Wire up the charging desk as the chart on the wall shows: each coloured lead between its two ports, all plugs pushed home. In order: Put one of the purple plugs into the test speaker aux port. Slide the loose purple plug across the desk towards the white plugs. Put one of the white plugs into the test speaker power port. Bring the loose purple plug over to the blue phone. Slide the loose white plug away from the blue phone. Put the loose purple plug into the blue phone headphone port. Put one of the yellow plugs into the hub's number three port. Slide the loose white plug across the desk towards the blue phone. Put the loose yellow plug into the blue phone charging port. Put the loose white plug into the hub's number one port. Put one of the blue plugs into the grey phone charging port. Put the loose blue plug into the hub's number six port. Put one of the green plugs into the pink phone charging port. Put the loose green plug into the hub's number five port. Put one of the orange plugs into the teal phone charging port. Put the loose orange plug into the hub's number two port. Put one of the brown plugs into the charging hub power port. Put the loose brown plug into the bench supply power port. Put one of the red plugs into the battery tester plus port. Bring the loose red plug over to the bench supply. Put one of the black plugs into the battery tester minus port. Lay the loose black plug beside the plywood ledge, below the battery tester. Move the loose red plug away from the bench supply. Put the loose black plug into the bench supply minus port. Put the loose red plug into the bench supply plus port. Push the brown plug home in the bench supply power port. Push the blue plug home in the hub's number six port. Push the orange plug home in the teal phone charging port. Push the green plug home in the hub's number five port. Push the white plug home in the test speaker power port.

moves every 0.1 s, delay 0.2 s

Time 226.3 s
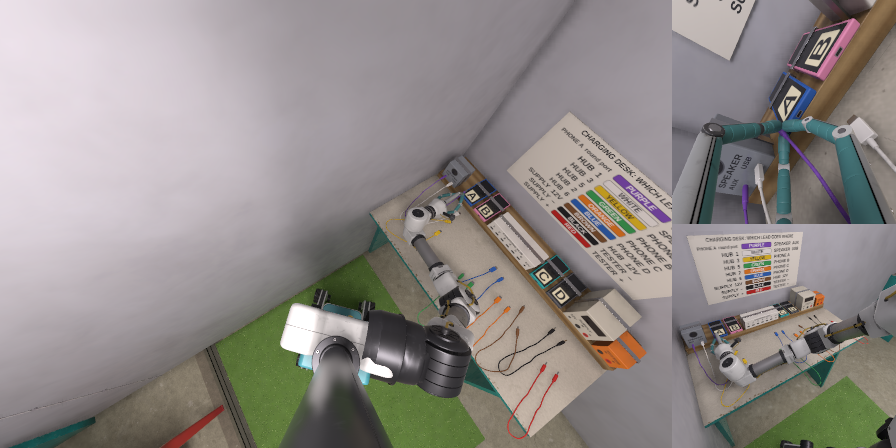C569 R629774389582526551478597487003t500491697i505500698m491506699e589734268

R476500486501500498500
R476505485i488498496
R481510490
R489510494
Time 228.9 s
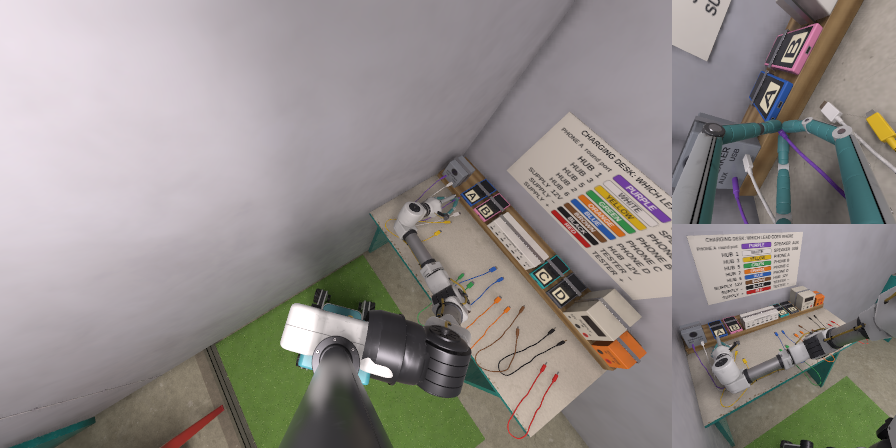C569 R622777385583540539464592483004t500491698i504501699m490505699e583736270

R500500500
R501499501m514492494
R502499501
R502499501
R502500501
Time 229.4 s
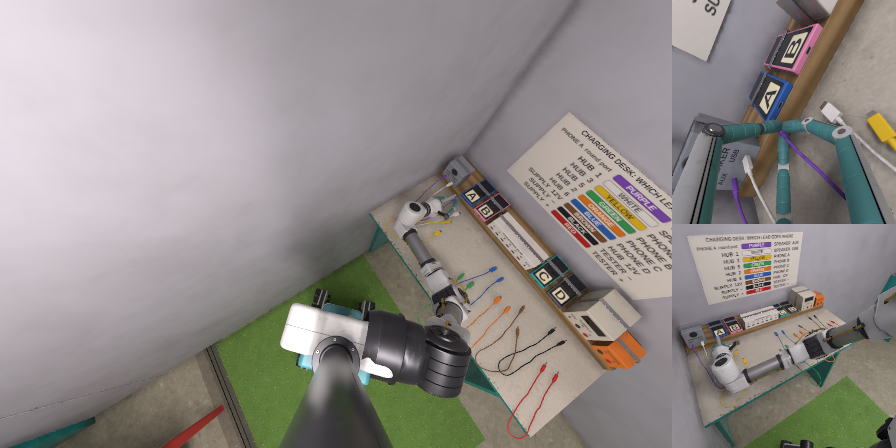C569 R623777385583540539464592483004t500491698i504501699m490505699e583736270

R502500501
R502500501
R502500501
R502500501
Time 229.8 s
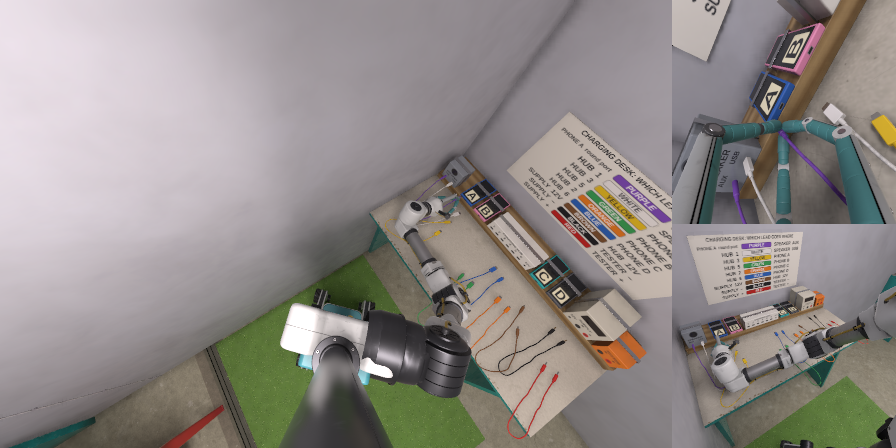C569 R624777385583540539464592482004t500491698i504501699m490505699e583736270

Rt500505498i485499494m516491493
Rt500506498i483498493m517490492
Rt500507498i482497493m519489492
Rm519488491
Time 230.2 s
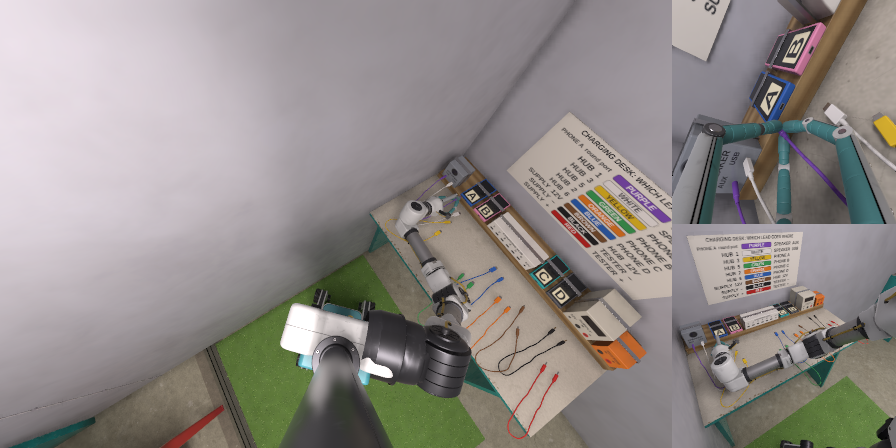C569 R624777386583540539464592482003t500492697i504502698m490506699e584736271

Rm518488492
R501499500t500507498i482496493m520487491
R502499501m520486490
R503499502
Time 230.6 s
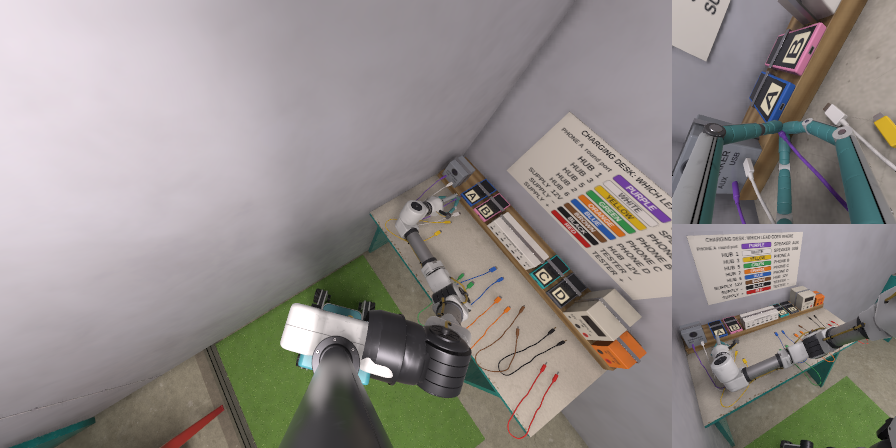C569 R625777386583540539464592482002t500492697i502502698m491506699e584736271

R502500502t500510496i486491493m516491493
R501500501
R501500501t500500502i501501502m502500502
hold
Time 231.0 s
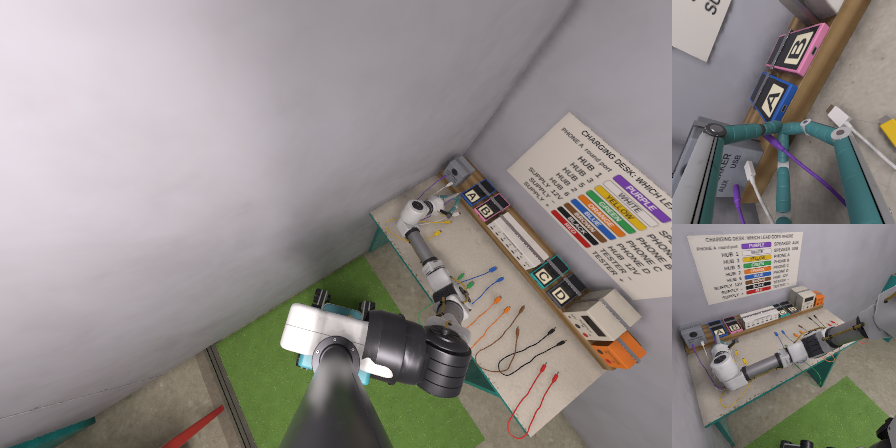C569 R626777386583540539464592483000t500493697i501500697m494503698e584735271

Rt500501502m503499501
Rt500505500m505497499
Rt500506500i499499500m503498499
Rt500506497i493496497m509495496
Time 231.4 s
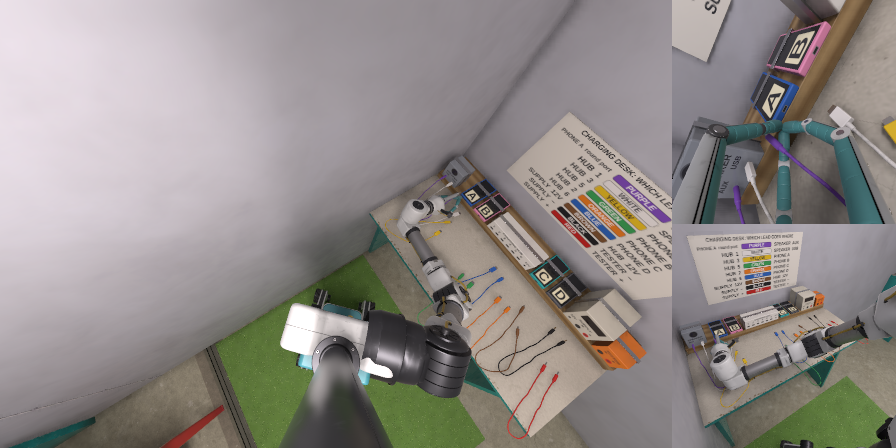C569 R626777387583540539464592483000t500492700i503502700m493504701e584735271

Rt500505497i493495497m509495496
Rt500505498m509495497
Rm509495497
Ri492495497
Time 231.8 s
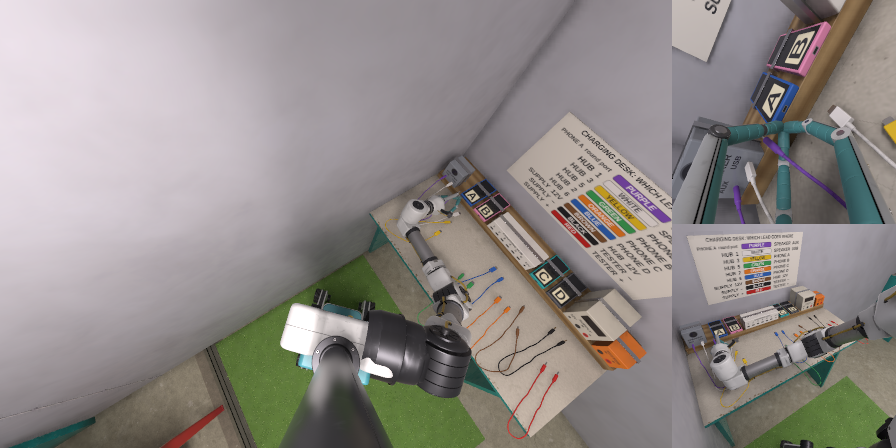C569 R626777387583540539464592483000t500494699i503503700m494503700e584735271

Rt500510496i486491494m515492494
Rt500516493i479487490m522488489
Rt500517493i478487489m523488489
Rm522488489
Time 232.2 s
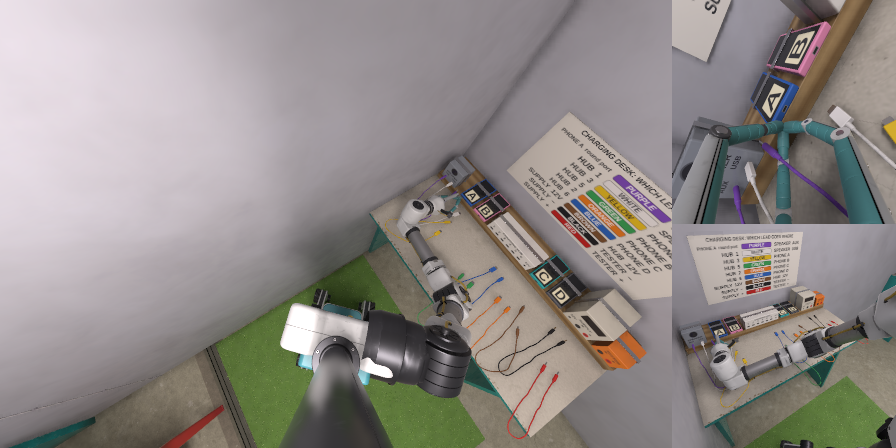C569 R626777387583540539464592483000t500495699i503502700m495502700e584735271

Rt500515494
hold
hold
hold
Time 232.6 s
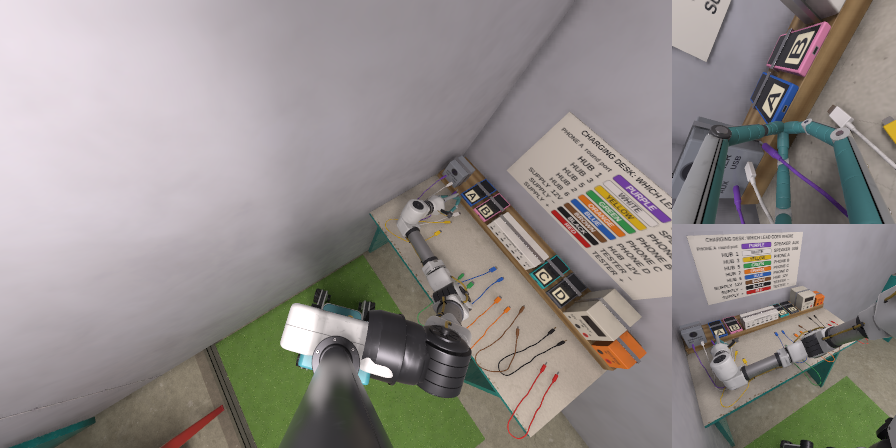C569 R626777387583540539464592483000t500495699i503502700m495502700e584735271

hold
hold
hold
hold
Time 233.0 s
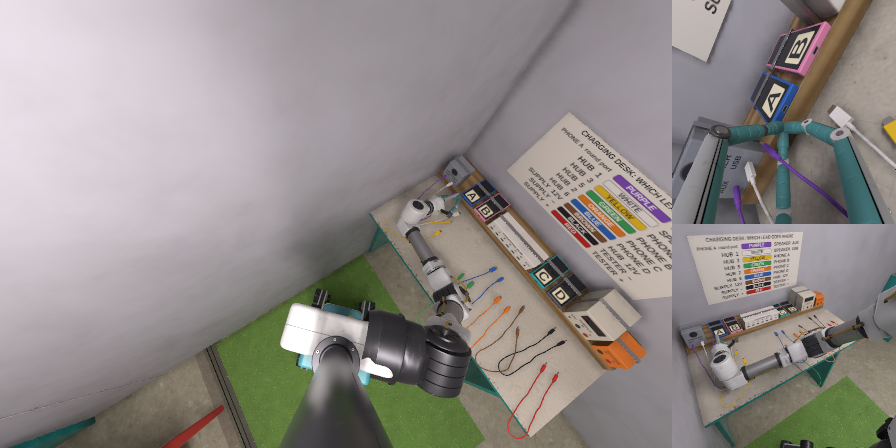C569 R626777387583540539464592483000t500495699i502502700m495502700e584735271

hold
hold
hold
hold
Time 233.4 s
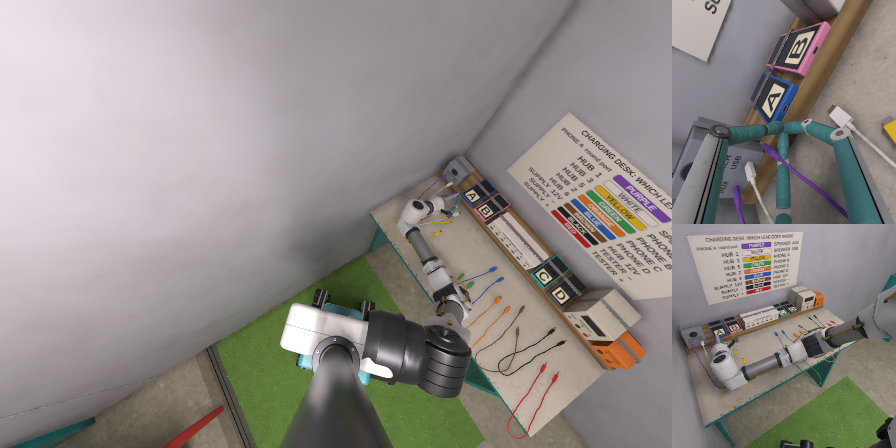C569 R626777387583540539464592483000t500495699i502502700m495502700e584735271

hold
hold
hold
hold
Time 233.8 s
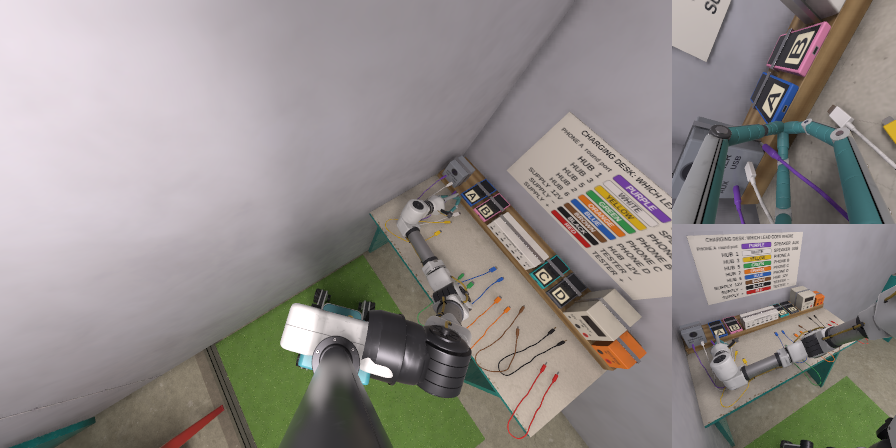C569 R626777387583540539464592483000t500495699i502502700m495502700e584735271

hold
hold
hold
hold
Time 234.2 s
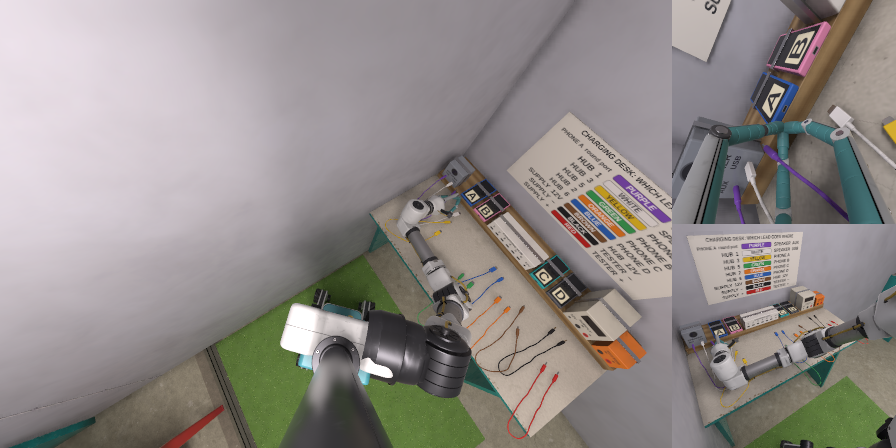C569 R626777387583540539464592483000t500495699i502502700m495502700e584735271

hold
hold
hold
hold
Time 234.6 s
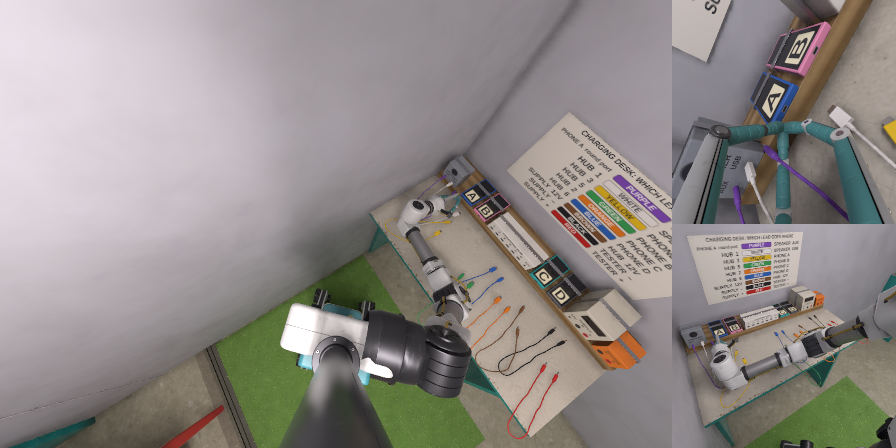C569 R626777387583540539464592483000t500495699i502502700m495502700e584735271

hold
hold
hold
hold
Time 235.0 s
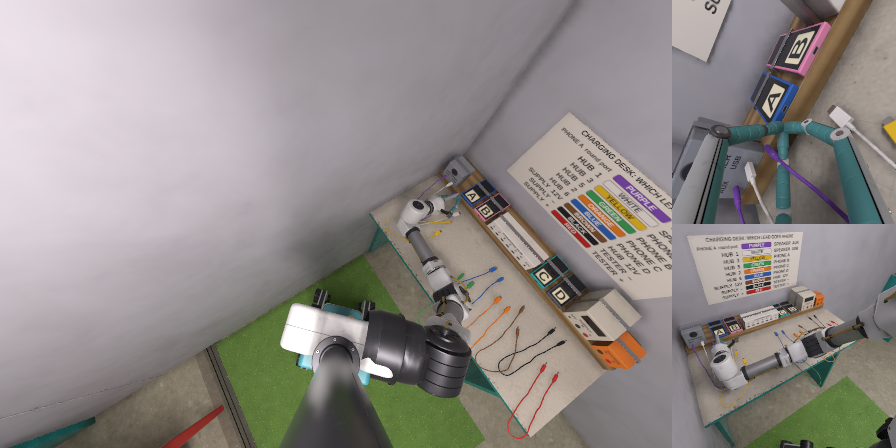C569 R626777387583540539464592483000t500495699i502502700m495502700e584735271

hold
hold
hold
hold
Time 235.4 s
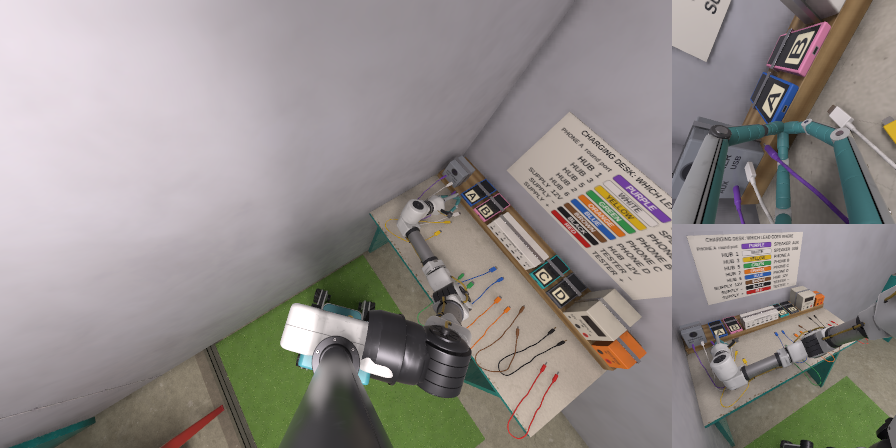C569 R626777387583540539464592483000t500495699i502502700m495502700e584735271

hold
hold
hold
R495501495t500514494i481488490m521489490
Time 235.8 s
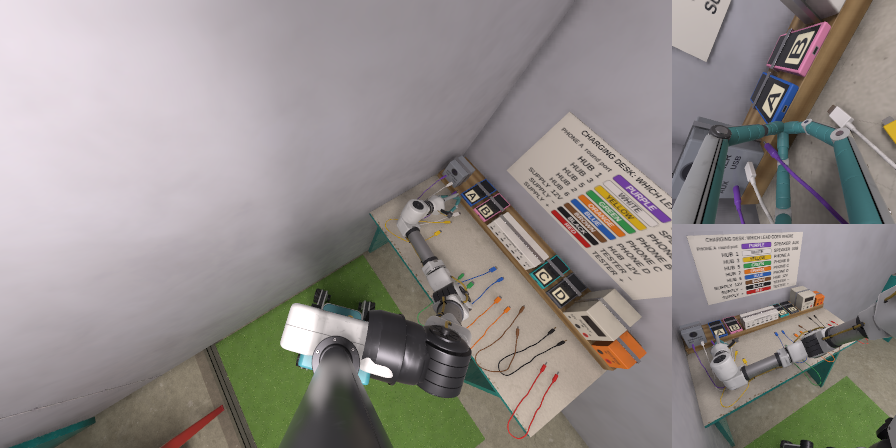C569 R626777387583540539464592483000t500495699i502502700m495502700e584735271

R491501491500500501500t500512496i483489492m518491492
R489501489498499505500t500511496i485490493m517492493
R491500490495499509500t500510497i486491494m515492494
R494501492493498513500t500509497i487491494m515493494
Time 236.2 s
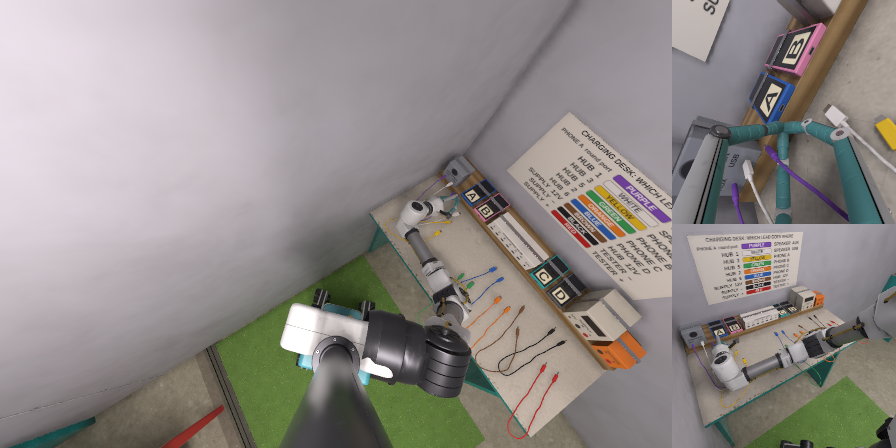C569 R624777385582541539463591482000t500495699i503502700m495502700e584736269

R495502494491498515500i487492495m514493494
R497502496491498517500t500509497i488492495
R497501497491498517500t500508497m513494495
R498502498491498517500
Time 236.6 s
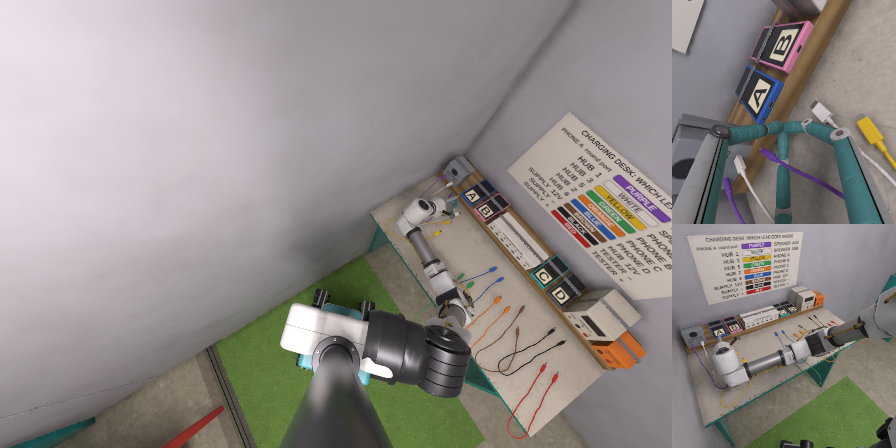C569 R622779382573557536449582473000t500495699i503503700m494502700e586735268

R498503498491498517500
R499504498491498517500i489493495
R499504499491498517500
R499503499491497518500m512494495
